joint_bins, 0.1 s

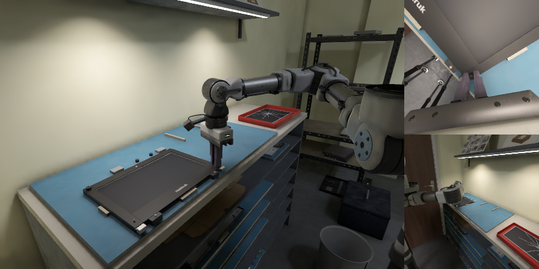R joints 68 102 -85 122 -78 88 -7, 641 -41 41, 0 0 -100, 88 -48 0, 11. Torso joints 577. Base. Camera 345 513 376, 49 -79 -36, -85 -52 -2

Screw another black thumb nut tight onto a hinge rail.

128 132 126 128 130 124 172 0 128 128 128 128
